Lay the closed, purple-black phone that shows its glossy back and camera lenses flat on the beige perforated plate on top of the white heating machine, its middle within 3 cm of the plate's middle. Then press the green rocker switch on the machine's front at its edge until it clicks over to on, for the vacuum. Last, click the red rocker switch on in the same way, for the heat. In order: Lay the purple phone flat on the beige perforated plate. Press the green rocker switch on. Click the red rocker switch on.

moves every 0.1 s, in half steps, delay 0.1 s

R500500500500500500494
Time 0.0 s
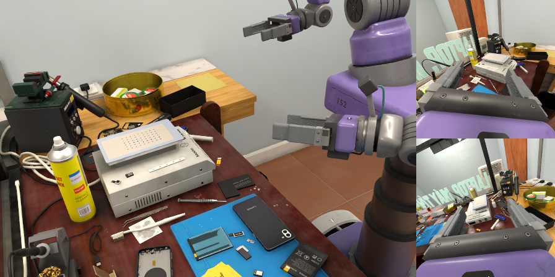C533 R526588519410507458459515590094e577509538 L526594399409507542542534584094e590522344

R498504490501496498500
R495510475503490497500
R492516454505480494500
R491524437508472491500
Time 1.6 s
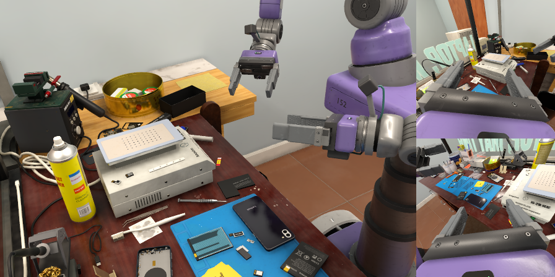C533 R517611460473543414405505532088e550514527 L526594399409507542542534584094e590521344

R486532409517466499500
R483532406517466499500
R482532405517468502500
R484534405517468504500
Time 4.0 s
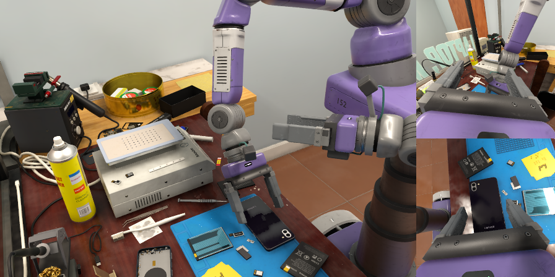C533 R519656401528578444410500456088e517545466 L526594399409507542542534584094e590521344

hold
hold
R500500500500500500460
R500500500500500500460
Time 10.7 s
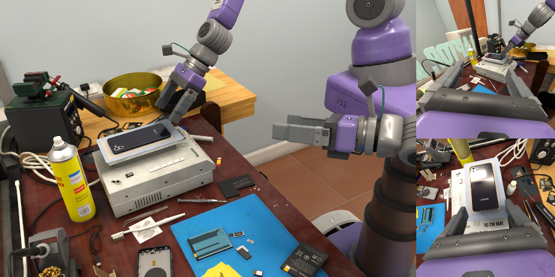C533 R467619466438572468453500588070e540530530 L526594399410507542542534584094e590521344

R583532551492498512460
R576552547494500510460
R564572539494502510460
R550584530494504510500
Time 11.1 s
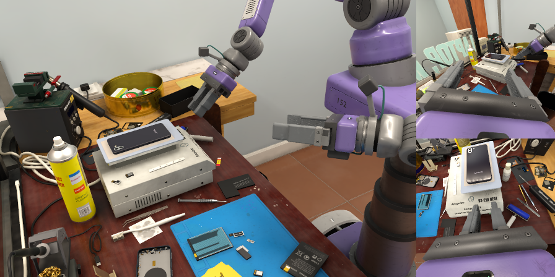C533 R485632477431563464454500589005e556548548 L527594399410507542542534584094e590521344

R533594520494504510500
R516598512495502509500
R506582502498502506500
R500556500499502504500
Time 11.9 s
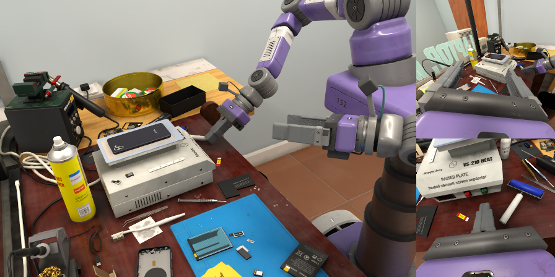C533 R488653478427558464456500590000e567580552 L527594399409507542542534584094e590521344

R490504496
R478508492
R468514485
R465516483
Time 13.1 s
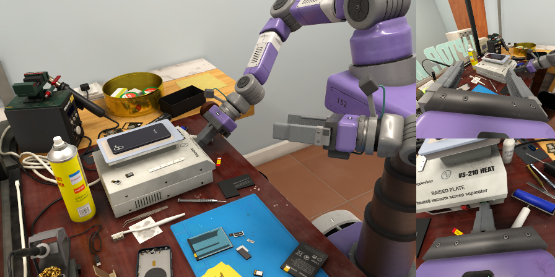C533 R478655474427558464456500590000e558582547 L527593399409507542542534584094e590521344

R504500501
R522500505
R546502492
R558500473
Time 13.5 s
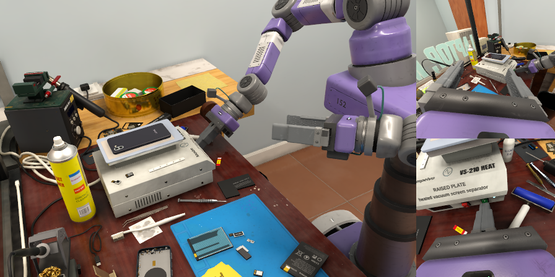C533 R483655474427558464456500590000e561583549 L526594399409507542542534584094e590522344

R544500464
R526500464
R511500478
hold
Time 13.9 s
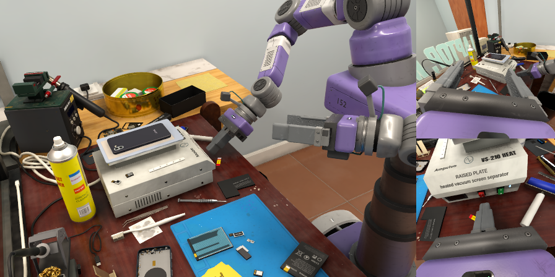C533 R490655467427558464456500590000e562587548 L526594399410507542542534584094e590522344

hold
hold
R487502494499498502500
R476504488
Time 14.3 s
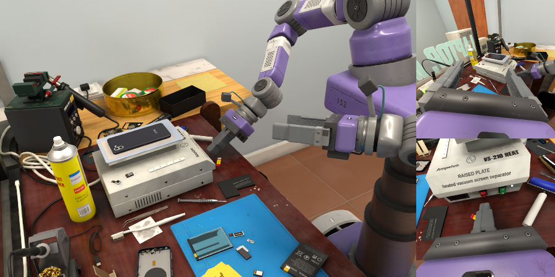C533 R489655466427557463456500590000e561587547 L527594399409507542542534584094e590521344

R473504485
R476502488
R484498491
R488496495
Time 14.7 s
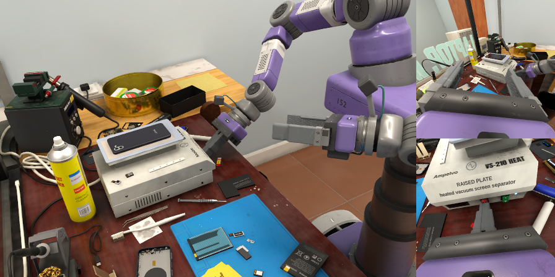C533 R484656464427557463455500589000e557588545 L527594399409507542542534584094e590521344

R488496495
R487498494
hold
hold
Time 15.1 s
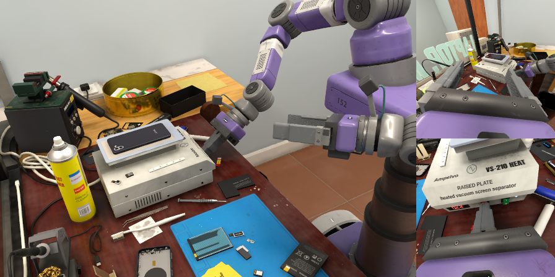C533 R483655463427557463455500589000e556587545 L527593399409507542542534584094e590521344

R503500503
R519498511
R535498517
R537496519
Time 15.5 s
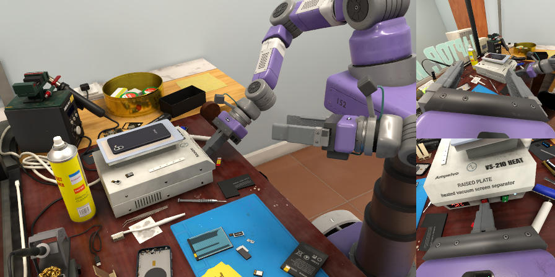C533 R487655465427557463455500589000e560587547 L526594399410507542542534584094e590522344

R522498511
hold
hold
R500500500
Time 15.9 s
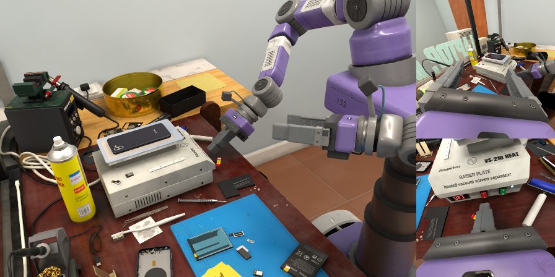C533 R490654467427557463455500589000e562587548 L526594399410507542542534584094e590522344

R502498501500500500540
R501488508503500497540
R503474518504500493540
R506456529506500487540
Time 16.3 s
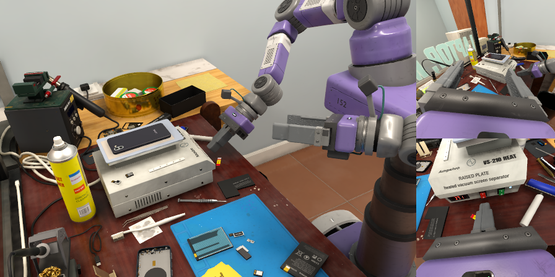C533 R491650470429560464455500589019e561581549 L526594399409507542542534584094e590522344

R509442539510500482540
R507434543510500482540
R507436541509500481540
R507450532507500485539
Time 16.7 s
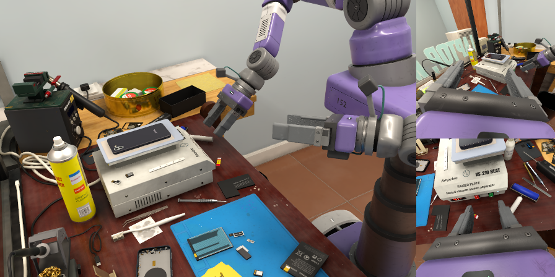C533 R492638478437571468455500589069e558553550 L526594399409507542542534584094e590522344

R503464521505500491500
R501482511502500494500
hold
hold
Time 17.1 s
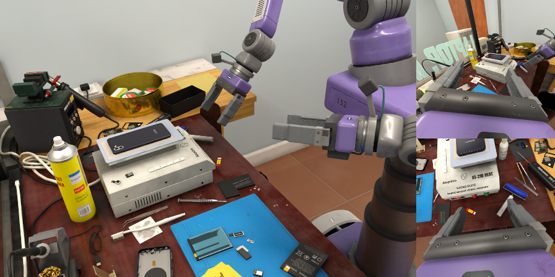C533 R493633481440574470455500589094e557542548 L526594399409507542542534584094e590522344

hold
hold
hold
hold
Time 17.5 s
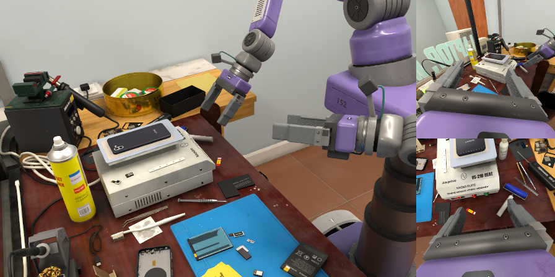C533 R493633481440574470455500589094e557542548 L527594399409507542542534584094e590522344

hold
hold
hold
hold
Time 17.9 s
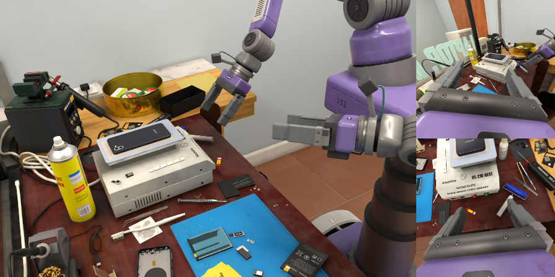C533 R493633481440574470455500589094e557542548 L526594399409507542542534584094e590521344

hold
hold
hold
hold
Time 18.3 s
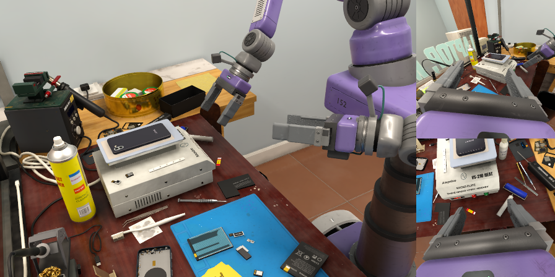C533 R493633481440574470455500589094e557542548 L526594399409507542542534584094e590521344

hold
hold
hold
hold
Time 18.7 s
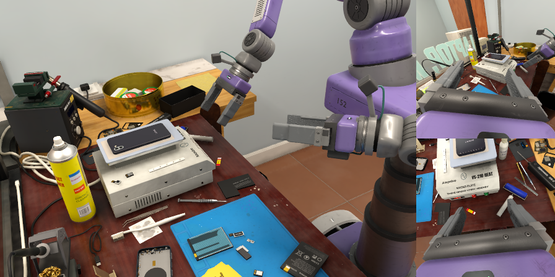C533 R493633481440574470455500589094e557542548 L526594399409507542542534584094e590522344

done
